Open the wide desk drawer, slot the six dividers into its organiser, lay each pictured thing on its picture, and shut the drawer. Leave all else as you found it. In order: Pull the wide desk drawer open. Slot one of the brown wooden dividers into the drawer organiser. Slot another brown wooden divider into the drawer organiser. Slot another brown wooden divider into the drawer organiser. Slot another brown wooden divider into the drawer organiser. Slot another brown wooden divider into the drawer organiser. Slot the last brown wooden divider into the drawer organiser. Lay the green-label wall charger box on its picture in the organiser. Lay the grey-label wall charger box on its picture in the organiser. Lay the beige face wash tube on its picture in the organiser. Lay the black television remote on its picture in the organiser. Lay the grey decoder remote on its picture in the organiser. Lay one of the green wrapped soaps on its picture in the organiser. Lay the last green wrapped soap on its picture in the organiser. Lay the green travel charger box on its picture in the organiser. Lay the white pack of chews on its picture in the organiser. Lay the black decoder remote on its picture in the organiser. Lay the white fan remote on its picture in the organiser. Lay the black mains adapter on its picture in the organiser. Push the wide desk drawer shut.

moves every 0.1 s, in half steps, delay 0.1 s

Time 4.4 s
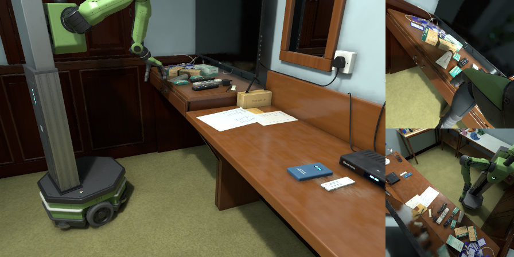C524 R447591647500600500576500565096t515488623i521606624m504606625r487607622e443477602

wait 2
Ri501500500r500489501
Ri502500500m501500500r500458494
Ri502500500m502500500r502437467
Rm502500500r503451448
Rr502480458
Rr501497480
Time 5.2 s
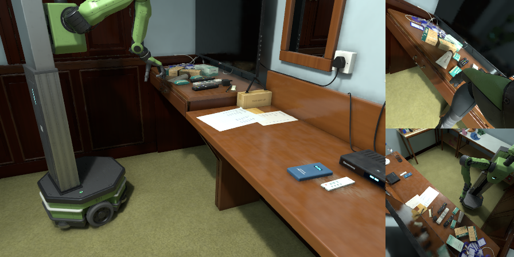C524 R447591647500600500576500565096t515488623i523605624m506606625r490540580e443477602

Rr500499493
Rr500500495
B504500506
B513500520
R501500503 B523501535
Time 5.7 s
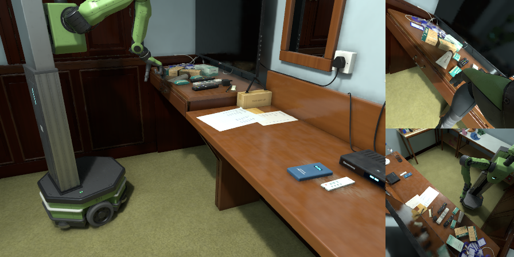C524 R447591648500600500576500565096t515488623i523606624m506606625r490540566e443477603

B526501540
B519501530
hold
hold
hold
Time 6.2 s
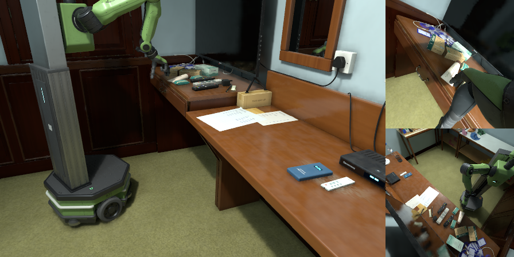C524 R452592668500600499569501572096t515488623i523606624m506606625r490540566e452477622

hold
hold
hold
hold
R502498489504500505500t500502501i500496501m500498500
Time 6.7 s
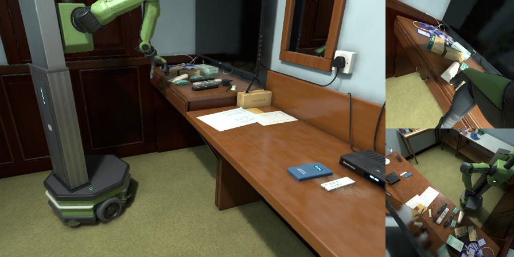C524 R451591667500600500569500572096t515488623i523606624m506606625r490540566e452477621

R504500481509500512500t500509501i500490501m500491500
R502500476516500516500t500511501i500486501m500488500
R498502476524498519500t500514500i501488500m500488500
R495504481528496519500t500512500i501489500m500488500
R494506487533494515500t500513500i500489500m500488500
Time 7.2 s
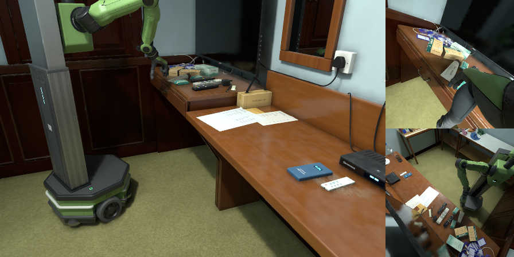C524 R451591663489599511569500572078t515500624i523591626m506594625r490540566e452486596

R493508491536494510500t500515500i500489500m500488500
R493510496538496506500t500513500i500489500m500488500
R493514500541496501500t500510500i500488500m500488500
R492516502543498497500t500509500i500494500m500489500
R491520507543502493500t500502500i500494500m500495500
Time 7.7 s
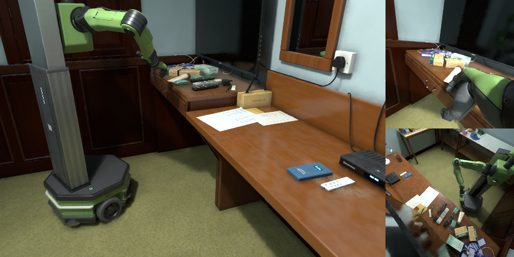C524 R449593662480589541566481573039t515520624i524573626m506575625r490540566e438517562

R489524510543504490500t500503500m500496500
R489528515541506485500t500503499i500497499m500497499
R490530517541510482500t501517496i499491498m500491497r500500498
R490532522538514478500t500504499i500498499m500498499r501500500
R487534527536518475500t501511497i499494498m500495498r500500498
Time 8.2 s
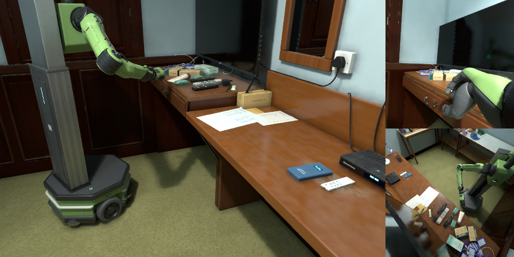C524 R448598666491569572564449557021t515529623i524565625m506565624r490540565e410555554

R484538532531520472500t499492502i500505501m500504502r500500501
R482540536527522470500
R480542542521524468500
R477544547516528468500t500497501
R474544552510530467500m500501500
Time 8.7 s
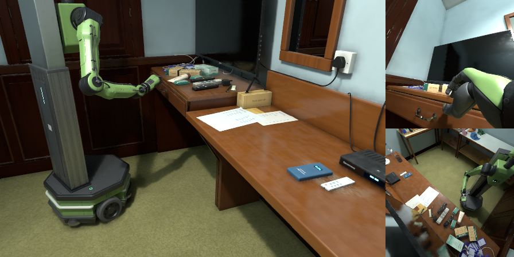C524 R444608676524544587553419526025t515527624i523567625m506567625r490540566e375587578

R474546557506530466500
R473544558499530467500
R470544559493530468500
R468542558488528470500
R468540558487526471500
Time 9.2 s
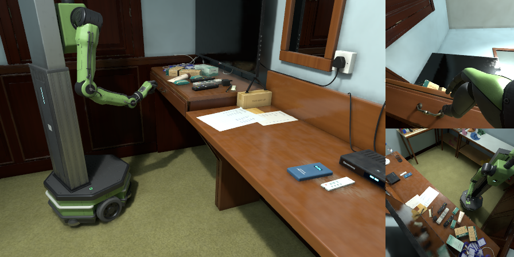C524 R438618689555531578534407513026t515526625i523567625m506567625r490540566e362594601

R474530548488522477500
R482520536489516484500
R490510517
hold
R501500498500500500500
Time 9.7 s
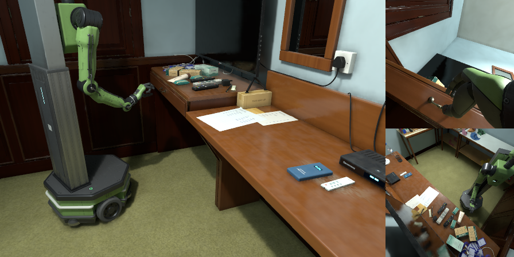C524 R432625700572526564519403517026t515526625i523567625m506567625r490540566e358595618

hold
R503500499
hold
hold
hold
R515508511500498500500t500501500i500499500m500499500
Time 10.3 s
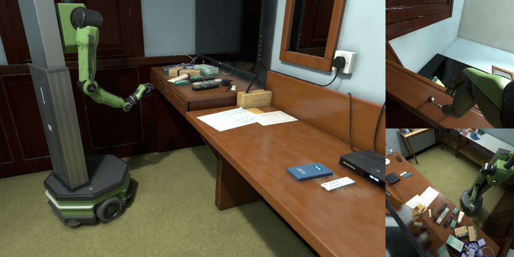C524 R433625700572526564519403517026t515526625i523567625m506567625r490540566e359595618

R530514520500496500500i500501500
R540518526500494500500t501506499i500498500m500497499
R540518526t500501500i500501500m501500500
R536512526500496500500t500505499i500498500m500498500
R531506523t500498500i500499500m500500501
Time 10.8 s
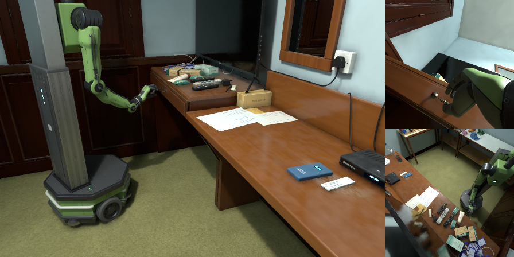C524 R441628705570525567518403518022t515529624i523567625m507566625r490540566e370596624

R527502521499498502500
R523500516
R515500511
R505500503500500500500
hold
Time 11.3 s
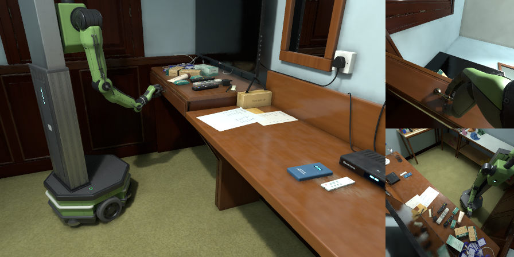C524 R446629710569526568519403518023t515528624i523565625m506566626r490540566e375595628

Rt500503500i500496500m500495499
Rt500504500m500494499
Rt500504500i500495500m500494500
Rt500504500i500495500m500495500
Rt500503500i500501500m500495500
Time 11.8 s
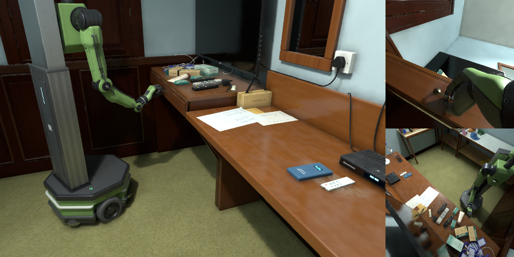C524 R446629710569526568518403518013t515532624i524561626m506559625r490540566e375595628

Rt500503501i500501500m500495500
Rt500504500m500500499
Rt500505500m500501499
Rt499506500
hold
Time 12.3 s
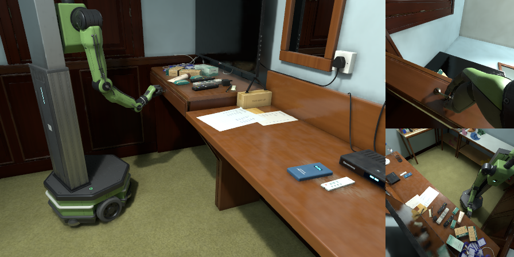C524 R446629710569526568518403518008t516538624i524563626m506559626r490540566e375595628

Rt500505500
Rt502515494i499491497m499492496r500500499
Rt504526487i498484494m499486493r500500497
Rt504531482i497482493m499483491
Rt505534480i497480492m499483491r500500497
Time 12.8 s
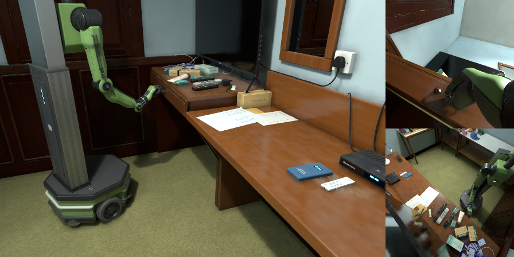C524 R447629710569526568519403518000t515543624i524561625m507555624r490540563e376595628

Rt505536477i496479491m498483490r500500497
R493496496t506537475i496477489m498484490
Rt505536476i496476489m500488493r500500497
Ri499477489m500491495
Rt503532479m500494497r500501497
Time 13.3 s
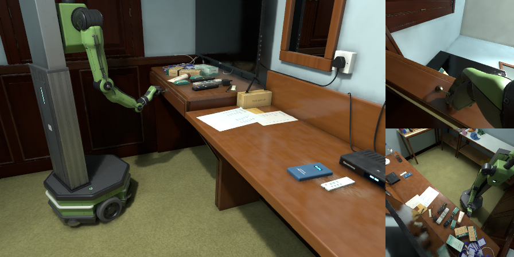C524 R447630711568527568519404519000t518549621i519557624m505545619r490540560e376595629

hold
Rt501532479i497480491m500497499r500501498 B495500502
B484500508
Rt503532478i497481491m499492495r500501499 B468499519
B454498532
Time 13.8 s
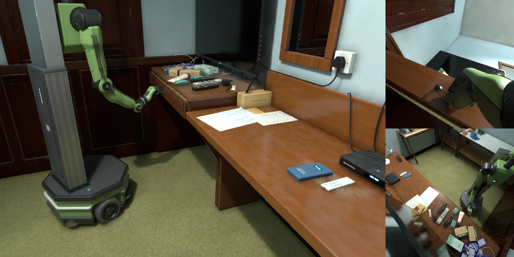C524 R445630709569527567520404519000t519550621i520557624m506546621r490542557e375595627

Rm499492494r500501499 B444497538
B441497538
R494490490i493482491 B444497536
Rm500498499 B451497532
B462497524
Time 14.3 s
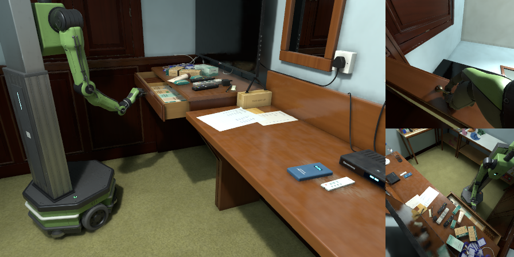C524 R414630698560527575517404521000t518550621i529555624m505538615r490543555e353595608

Ri491485493 B477498515
R504492493 B489498508
Rt506532478i493484492 B487498510
Ri497482491 B473498519
R497488494t507532478i498481491 B456497530
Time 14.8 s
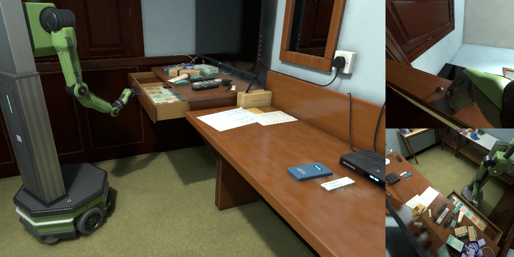C524 R406630695557527577515404522000t515550620i521556624m505539616r490543555e349595603

R484488491m500498499 B446496538
B442496540
B445496537
B453497531
B467498521
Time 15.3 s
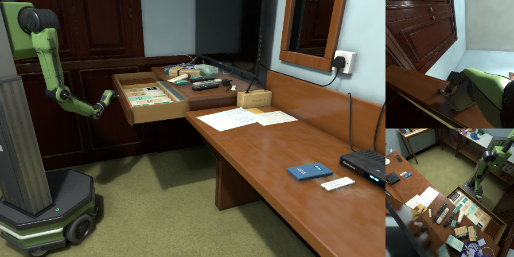C524 R371629682547527584511404525000t514546622i526555624m505536615r490543552e329595582

B483498509
R498500499500500500500t506537475 B501500502
hold
R507500495
hold
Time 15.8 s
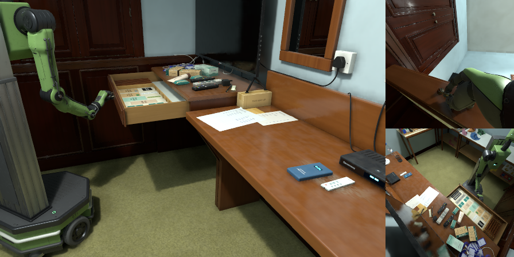C524 R369629681548528583510404527000t515547622i526556625m505537615r490543555e327595580

hold
hold
hold
Rt507536475m499500500
Rt508536475m498500500
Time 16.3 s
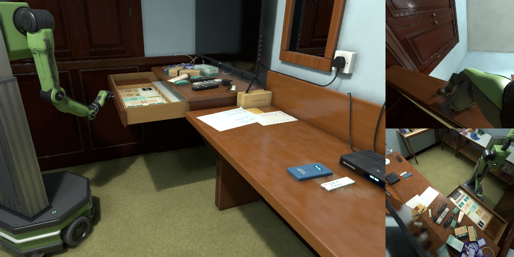C524 R369629681547528584509404526000t515547622i526556625m505537615r490543554e327595580

Rm499501501
R494496499500500500500t509536476
Rm499501500
hold
Rt510535475
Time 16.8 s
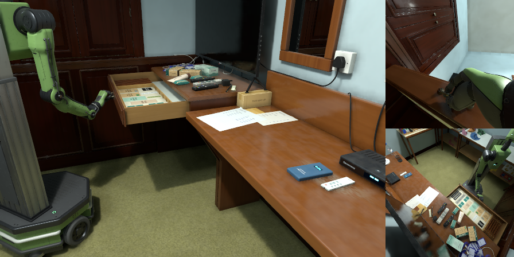C524 R369629681548528583509404527000t515547622i526556625m504538615r490543554e327595580

hold
R494496499500500500500t511535475m498500500
hold
Rt511534476
hold
Rt511531479i494483492
Rt508514492i497493497m498500499r500500501
Rt506498499i500501500r500500501
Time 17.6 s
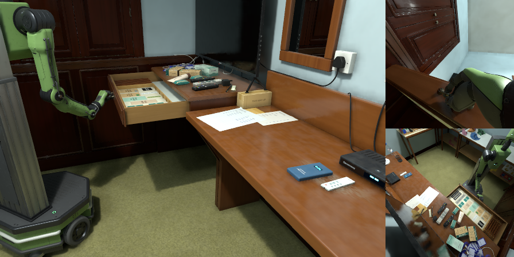C524 R369629681548528583509404527000t517545622i527555624m504538615r490543554e327595580

Rt505497499i500502500m497507502r500501500
Rt503497499i501503500m496507502r500500499
Rt500498500i501503500
R502502497t497491501i500508499m499510502r500498504
Rt495485502i498511500m500517505
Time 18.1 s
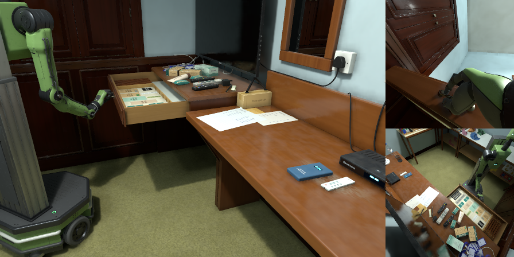C524 R368629682547528584509404527000t521539622i527561625m503547618r490543554e327595580

Rt496488502i497510500m501517506r500499505
R502498501501500498500i497502501m502517507r500499505
Ri498497501m502516507r500499506
R495496488502500501500m502516506r500499505
R482494467502502501500i500498500m503516506
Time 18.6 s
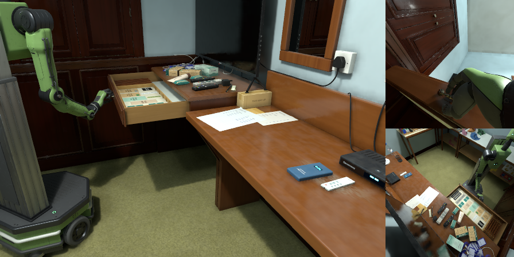C524 R368629680548528583509404527024t516526624i524569626m505561623r490541563e327595580

R474494453500504500500m504512503r500500502
R469496450500504500500t499500500m500498499
R478496466m498493498
Rm498492498
hold
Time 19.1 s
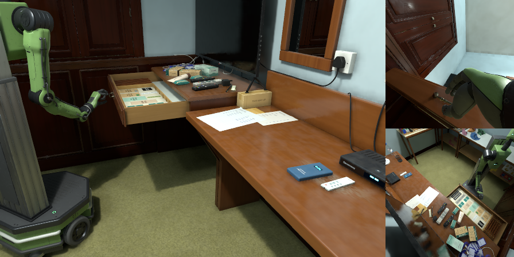C524 R362628670550528582510404526028t516526624i524567626m506570626r490540566e320595570

R500500500500500500500
hold
hold
R502496501
R502486501e502486501
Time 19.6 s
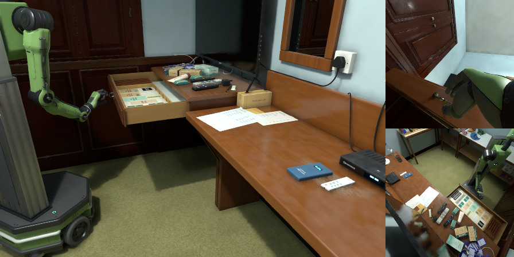C524 R362628670550528582510404526027t516526624i524567626m506567625r490540566e320595569

R500474500e501472503
R498462499e501460503
R497452501e498456499
R499442502e494454494
R500444500e496454495
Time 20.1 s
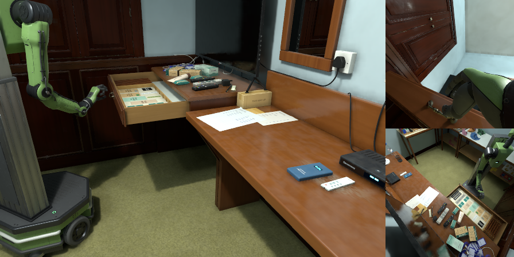C524 R363619670550528582510404526027t516526624i524567626m506567625r490540566e319588569

R500452500e498454499
R498454499e500454500
R500454500e500454500
R500454500e500454500
R500454500e500456500
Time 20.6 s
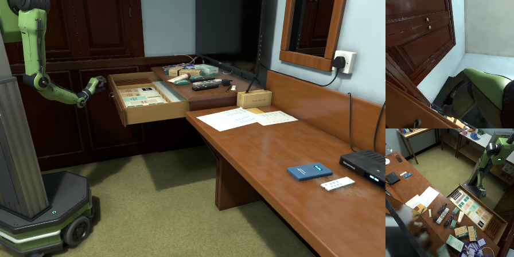C524 R363606670550528582510404526027t516526624i524567626m506567625r490540566e319575569

R500454500e500456500
R498458499e502456501
R498454499e500454500
R500452500e500454500
R500454500e500454500
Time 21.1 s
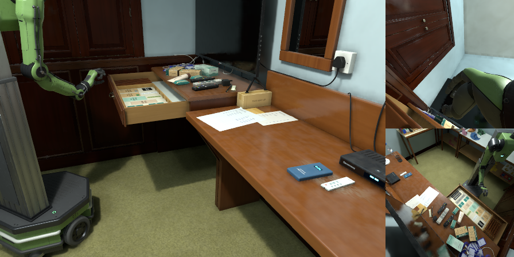C524 R363594670550528582510404526027t516526624i524567626m506567625r490540566e319563569

R500458500e501456503
R500464500e504458505
R500474500e507464509
hold
R499496502
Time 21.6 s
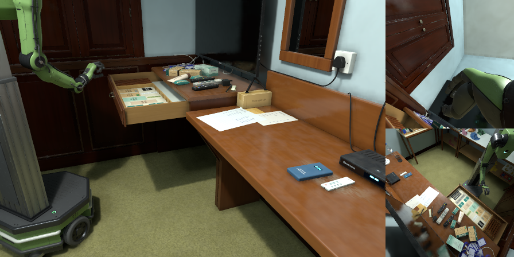C524 R363585670550528582510404526027t516526624i524567626m506567625r490540566e320552569

hold
hold
hold
R520510498491498499500t500499500i500499500
R541522496481496501500t500508499i499495499m500496499r500500499
R567532493471494502500t499502500i500497500m500498500r500499500
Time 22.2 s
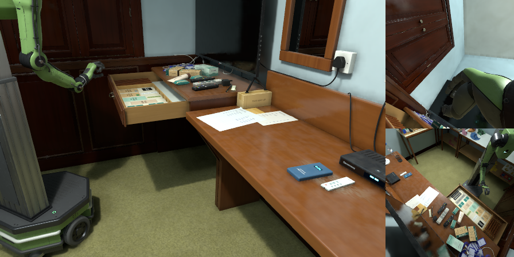C524 R363585670549529582510405528027t516525624i524567626m506567625r490540566e321551569

R580538489464494502500t500507499i500496499m500496499r500500499
R589538483460494502500t502519494i499489497m500490496r500500497
R589534475458496501500t500502501i500498500m500497500r500500501
R586530472459498499500t500499501i500500501m500500501r500500501
R580524470461500500500t500507498i499496499m500496499r500500499
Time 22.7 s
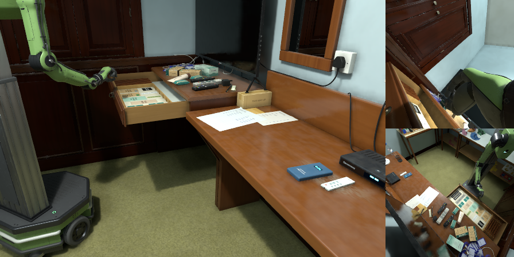C524 R386596665545557569508421560006t516538622i523559624m506559624r490540565e339551560

R565518476469502501500t500501500i500499500m500499500r500500501
R545510482478502501500t501509497i500496498m500495498r500500498
R525506494488502500500t499491503i501504502m500504502r500500501
R510502499r500500501
hold
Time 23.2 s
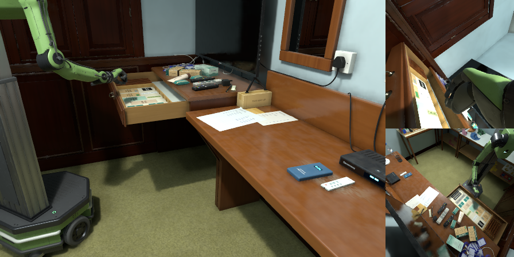C524 R399600660545570556509434575000t516542622i523557624m506557623r490540564e347550556

R499500502
hold
hold
B503500501
B511500503
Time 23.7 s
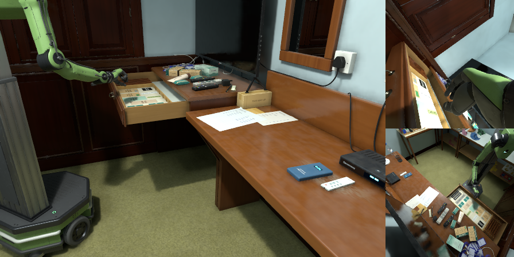C524 R399600660545570555509435575013t515533624i524560626m506561625r490540566e347550557

B522500507
B534500512
B545501516
B554501519
B561501519
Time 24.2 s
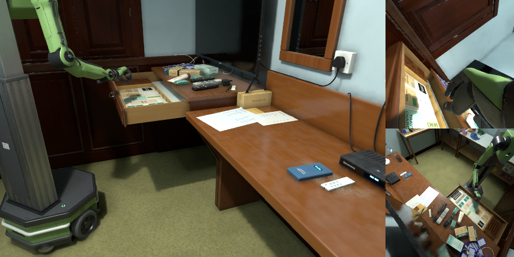C524 R402600678543570557506434575013t515533624i524560626m506561625r490540566e353550570

B566501520
B568501522
R499500502 B568502523
B566502522
B562501519
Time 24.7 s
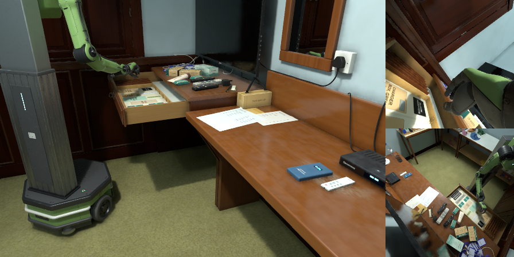C524 R407600719539570560500435576013t515533624i524560626m506561625r490540566e366550607

B556501515
B548501515
R500498496 B538501512
B527500507
B514500503
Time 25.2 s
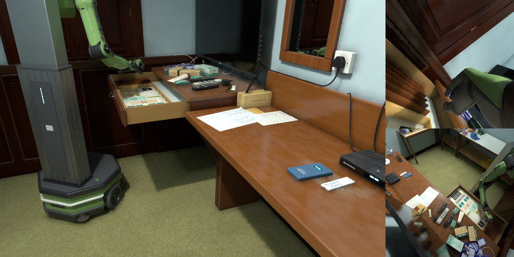C524 R409601749535570562496435576013t515533624i524560626m506561625r490540566e375550637

B503500505
B494500513
B487500527
R497498501 B481500541
B476499554
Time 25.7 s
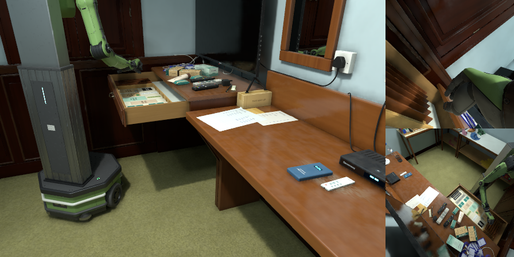C524 R404600752532570564492435575013t515533624i524560626m506561625r490540566e375550640

R497498501 B472499564
R497498501 B469498571
B466498577
B466497579
B466497578
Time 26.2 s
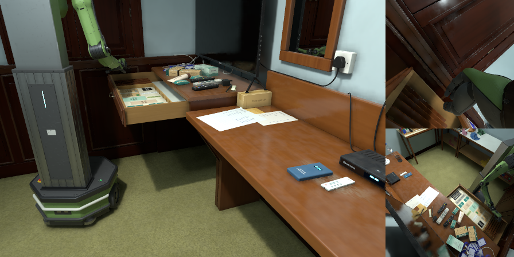C524 R372600756516570570475435571013t515533624i524560626m506561625r490540566e372550640

B467498574
B469498566
B473498560
B479499549
R502502501 B485499534
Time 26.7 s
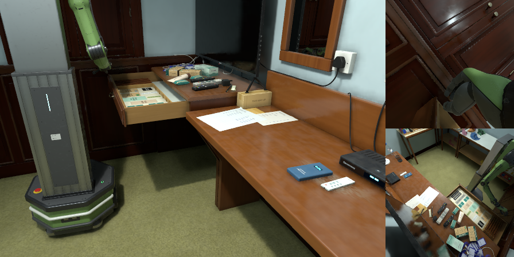C524 R341600751498570572458434563013t515533624i524560626m506561625r490540566e370550639

B490499521
hold
R503500499
hold
hold
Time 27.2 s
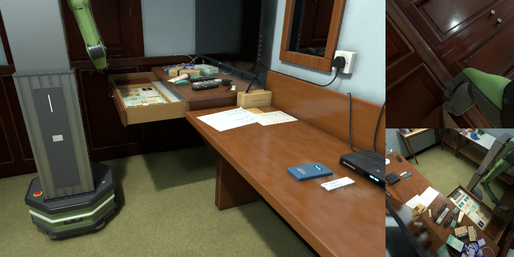C524 R336600749494570571455435560013t515533624i524560626m506561625r490540566e369550638

hold
R525502508492502493500 B500500500
R556506519486504485500
R588508528478506478500
R605510534474510473500
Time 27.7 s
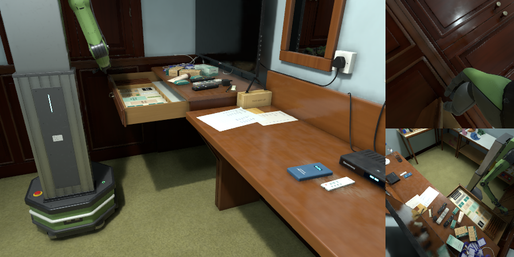C524 R343602751501575567451442565013t515533624i524560626m506561625r490540566e373549640

R613512536474514469500
R616514535474516469500
R614518534476516470500
R608516533481516473500
R590514525485514478500
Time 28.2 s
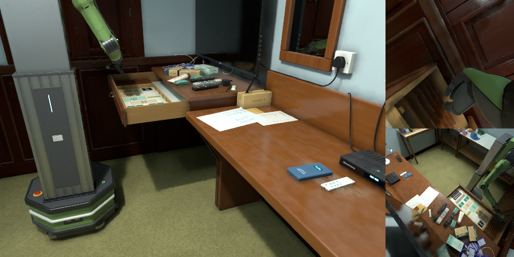C524 R373606759529583547449472582013t515533624i524560626m506561625r490540566e386544650

R564508517489510484500
R534502509
R512500503498502496500
hold
hold
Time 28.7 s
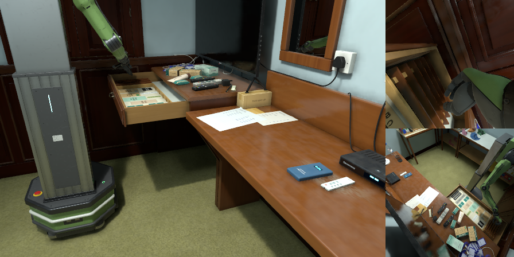C524 R385607762540583539452482586013t515533624i524560626m506561625r490540566e388541656

hold
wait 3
R505520499501500503500
R512542495500502504500
R517558491498504503500
R515560490498504503500
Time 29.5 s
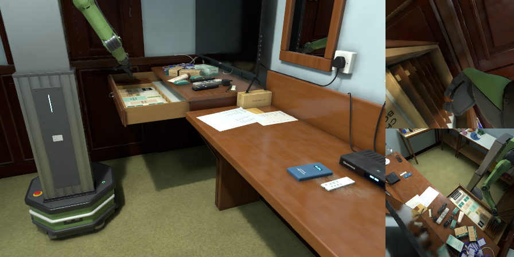C524 R387611761539583539453481586013t515533624i524560626m506561625r490540566e386542658

R511552493
R507540495
R502528497
R500522500
R500518500
